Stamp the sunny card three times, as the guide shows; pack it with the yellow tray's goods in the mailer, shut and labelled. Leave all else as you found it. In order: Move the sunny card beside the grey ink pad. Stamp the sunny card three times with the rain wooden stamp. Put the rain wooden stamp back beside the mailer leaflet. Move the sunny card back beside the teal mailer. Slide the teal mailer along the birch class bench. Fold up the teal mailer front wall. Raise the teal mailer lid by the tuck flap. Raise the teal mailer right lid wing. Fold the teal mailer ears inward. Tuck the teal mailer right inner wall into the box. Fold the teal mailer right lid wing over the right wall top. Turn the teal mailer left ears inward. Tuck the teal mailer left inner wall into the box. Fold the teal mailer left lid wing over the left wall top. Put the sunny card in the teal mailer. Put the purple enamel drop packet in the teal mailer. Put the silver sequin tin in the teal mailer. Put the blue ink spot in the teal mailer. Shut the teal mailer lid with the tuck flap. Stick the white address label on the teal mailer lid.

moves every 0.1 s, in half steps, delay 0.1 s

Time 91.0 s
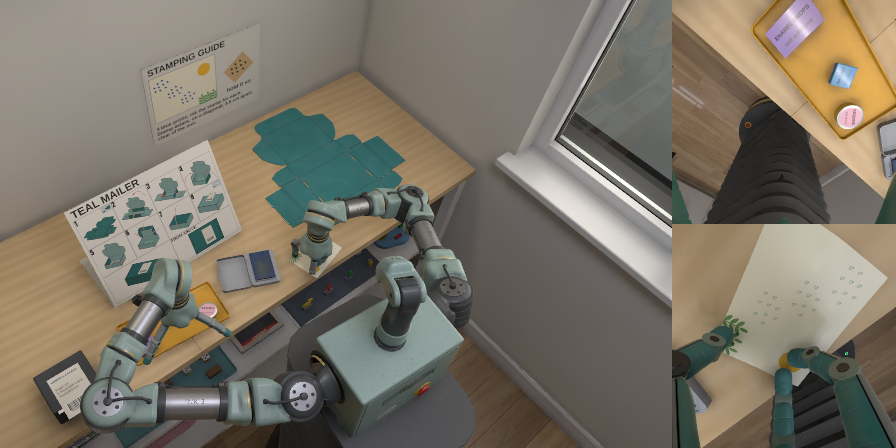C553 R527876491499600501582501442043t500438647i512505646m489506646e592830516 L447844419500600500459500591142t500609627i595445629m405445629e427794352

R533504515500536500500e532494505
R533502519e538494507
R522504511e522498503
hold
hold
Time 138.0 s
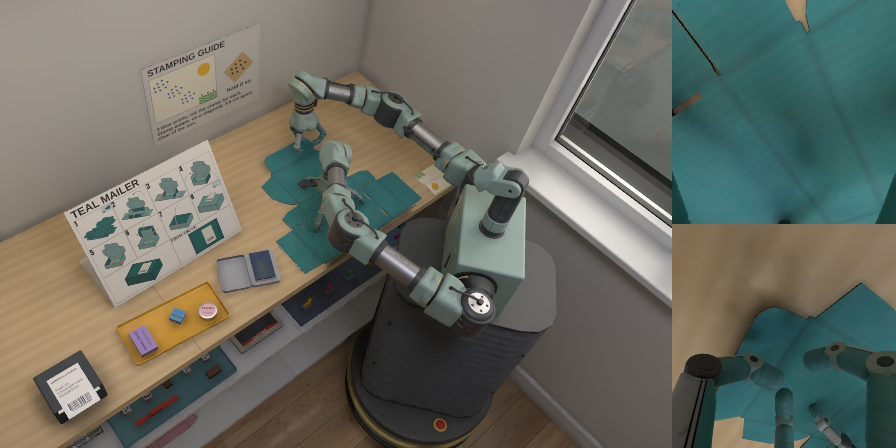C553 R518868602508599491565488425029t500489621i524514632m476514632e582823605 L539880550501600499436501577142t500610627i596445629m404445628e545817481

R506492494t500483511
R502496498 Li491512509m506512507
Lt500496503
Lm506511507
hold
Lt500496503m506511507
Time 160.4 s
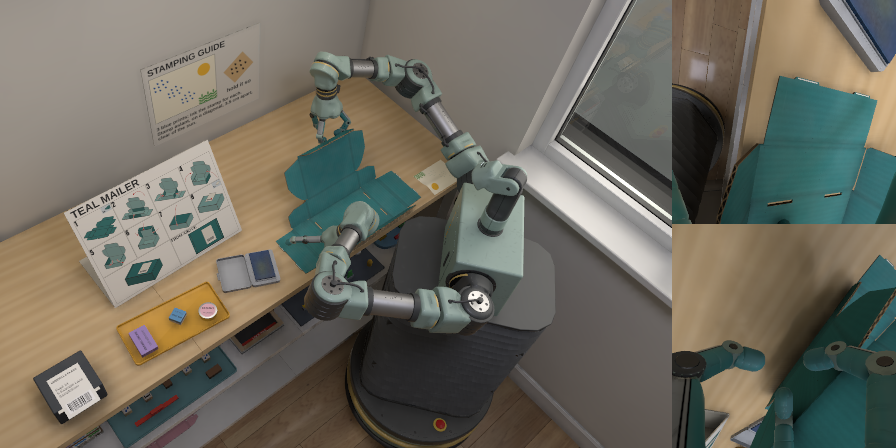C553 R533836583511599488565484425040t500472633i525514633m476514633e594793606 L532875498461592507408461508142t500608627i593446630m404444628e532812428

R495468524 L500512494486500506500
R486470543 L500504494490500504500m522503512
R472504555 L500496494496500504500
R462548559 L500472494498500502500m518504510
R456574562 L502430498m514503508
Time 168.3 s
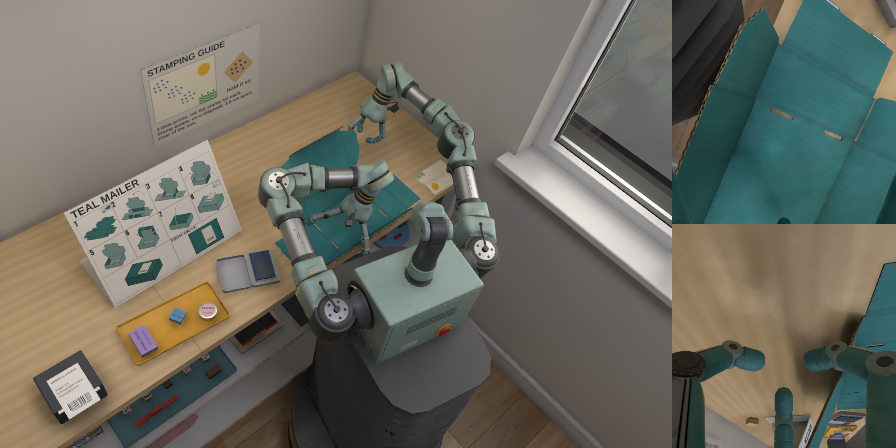C553 R561857604470594482505483402040t500472633i525514633m476514633e625810562 L548869517470594486406468490142t500608627i593446630m405445629e499810504

R485520477 L502518494498500500500
L498516496496500500500
L498512496494500502500
L496512494492500502500
L498516494490500504500
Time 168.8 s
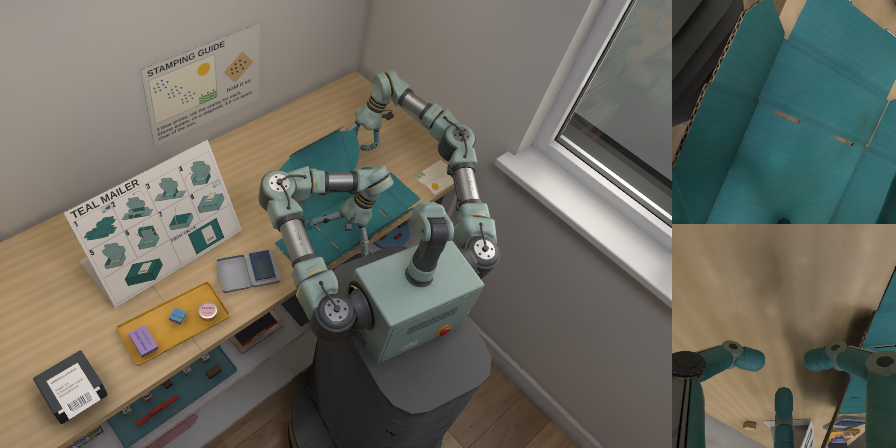C553 R558861601470594483505483402040t500472633i525514633m476514633e627813562 L548873516470594485406468491142t500608627i593446630m404445629e499813505

L496518494
L496518496488500504500
Lm502499501
Lm503498502
Lm504498502
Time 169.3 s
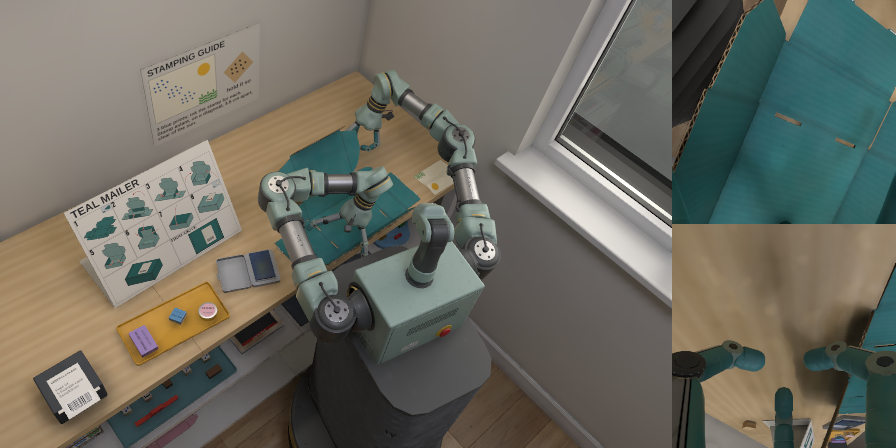C553 R558860601470594482505483402040t500472633i525514633m476514633e626813562 L548873516470594486405469491142t500608627i593446630m402446627e498814505

L498514498
Lm506499504
Lm506499504
R500498500 Lm507499504
R502498502
Lm508499505
hold
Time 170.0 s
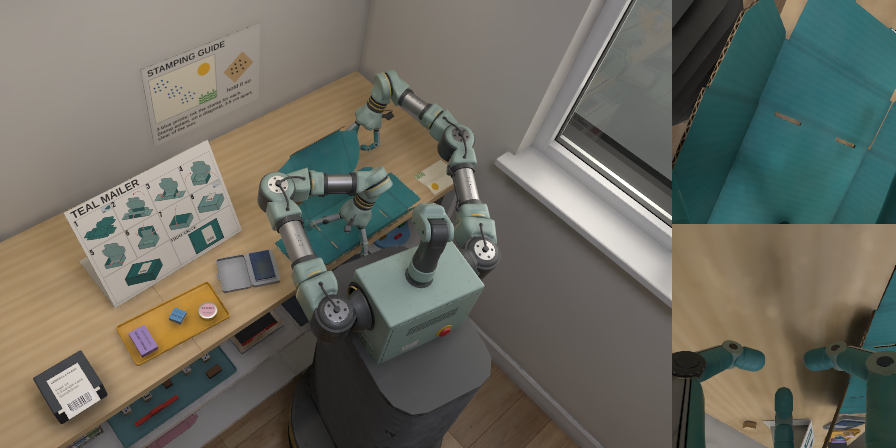C553 R558861601470594483505483402040t500472633i525514633m476514633e626813562 L548874516471595487405469491142t500608627i593446630m402445627e498814505

Lm508499504
hold
Lm508500505
R506496490 L494514496484504509500
R515490477 L486514499482514511500
R525486467 L480514503482522511500
R529484463 L476514505480526511500
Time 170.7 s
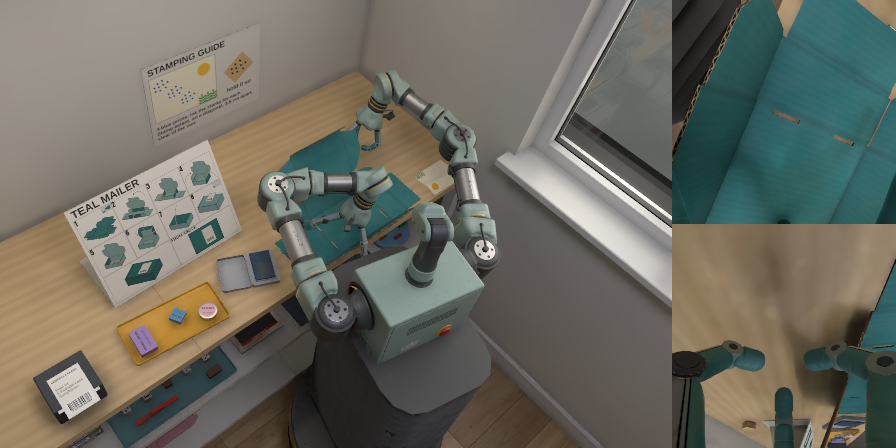C553 R559860600470594483505483402040t500472633i525514633m476514633e628813562 L547873517470595488405469492142t500608627i593446630m404445628e498814504

R531486463 L474514505480526513500m508499504
R531486461 L474514507480528513500
R533488461500500500500 L474514507480526513500i503498498
R533488459 L476516505480524511500i504498497
R531488459 L478516503478522511500
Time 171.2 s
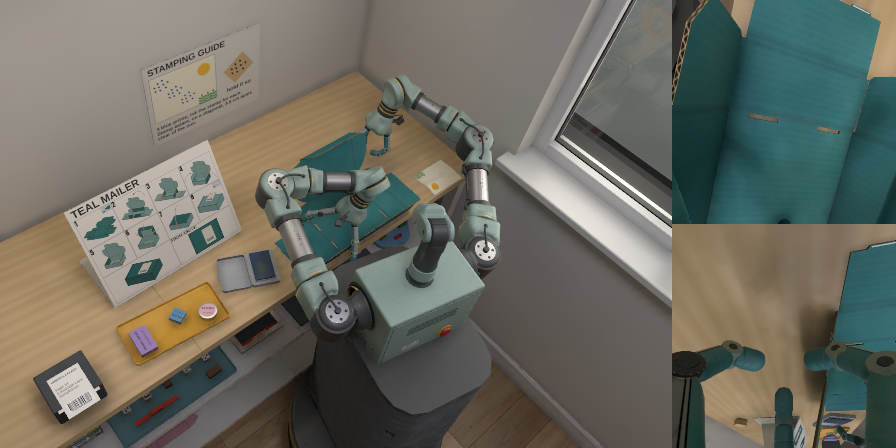C553 R566857592470594483505484401040t500472633i525514633m476514633e641813562 L543873520466594493406466510142t500608627i594445630m404445628e497809503

R530490457 L480516503478522511500m508499504
R530492457 L480516503478520511500i499501501
R533496459 L480518503480520509500
R527496467 L482522501480514505500i498502502
R515498479 L486526495482508499500
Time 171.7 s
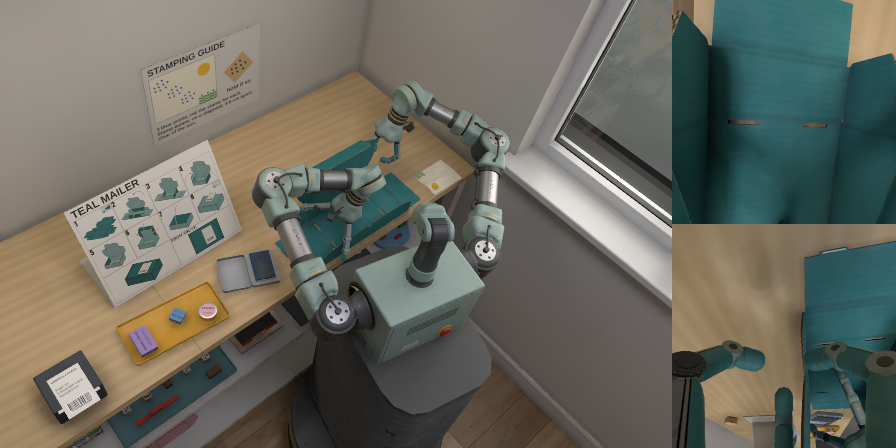C553 R573856584470594483505484401040t500472633i525514633m476514633e652813560 L540872522465594495409468524142t500608627i597444627m404445628e495807501

Rm500501499 L490530490482500493500m509498505
L492534488484498491500t500501499
R498498498 L495532484484494495500i500501500
L503528482488490502500
R498498506 L507524480490490510500
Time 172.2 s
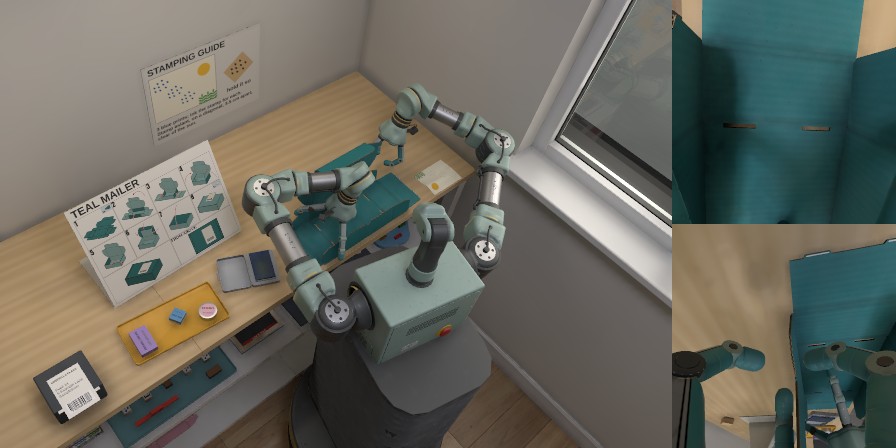C553 R575856581470594483505483401040t500472633i525514633m476514632e655813560 L539875523477597493405479525142t500608627i595445629m404443627e488812499

R497498524 Lt500502499i501499499m510501506
R510488546m500500501 L502522488i502498498
R536468567 Li502497498
R548460560 Lm510501506
R537470539 Li500498499m510501506
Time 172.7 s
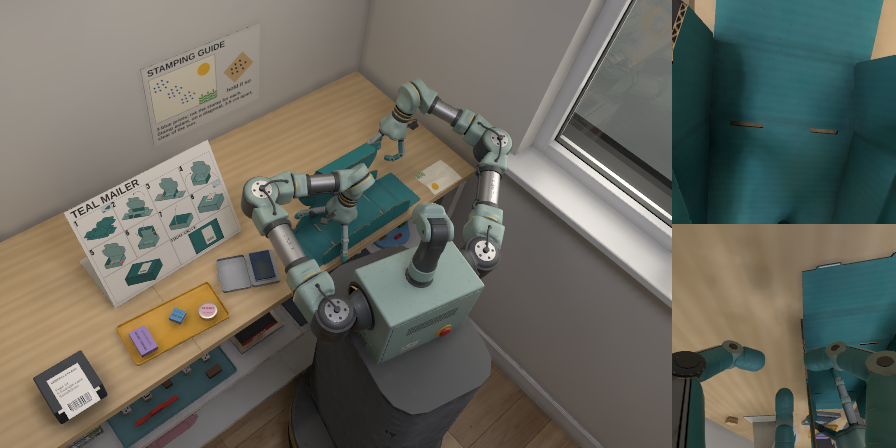C553 R577854588470594482505483402041t500472633i525514633m476515633e653812560 L540875521478597494404480520142t500610627i597446628m404444628e488814499

Li498499501
Li497499501
Lt500499500i498499501
hold
Lm511501506
R498498498
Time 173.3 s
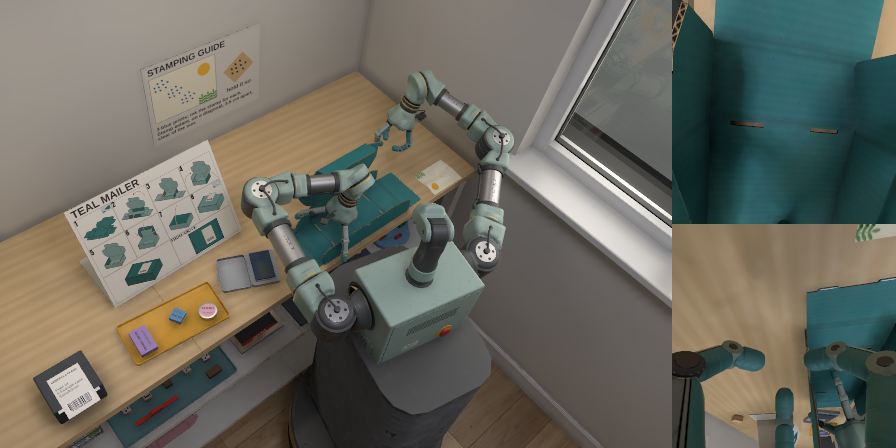C553 R582851593470594483505483401041t500472633i525514633m476515633e653809559 L540875521478597494404480520142t500609627i595445629m404445628e488814499

R496498498
hold
Lm510501506
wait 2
R516508509510512498500
R531520515518522493500 Lt500501499
